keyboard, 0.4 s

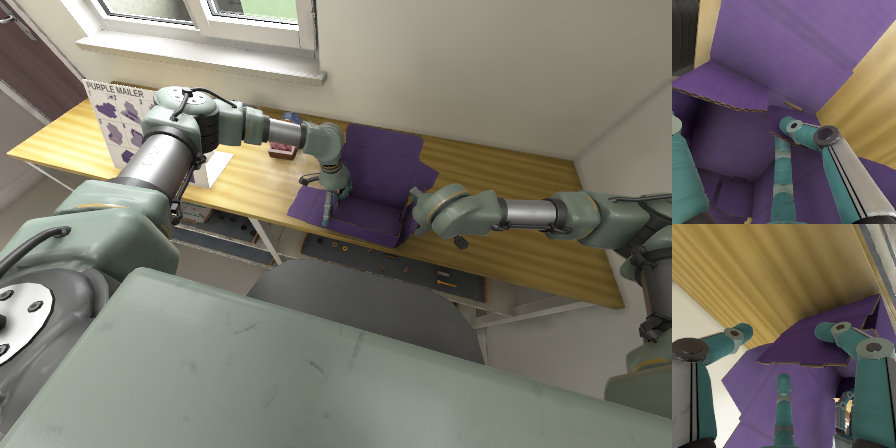R 247 508 343, 22 80 55, -97 25 1, 74, tips 0 -45 147, 40 22 146, -39 22 147. L 5 601 463, 12 99 6, -66 3 75, 71, tips 0 3 147, 101 -58 124, -9 -7 147. Base. Head 15 59. Camera 659, 0 86 51, 100 0 0

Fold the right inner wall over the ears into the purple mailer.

R> a3 r1 w1 index 0 0 1 L> a1 x2
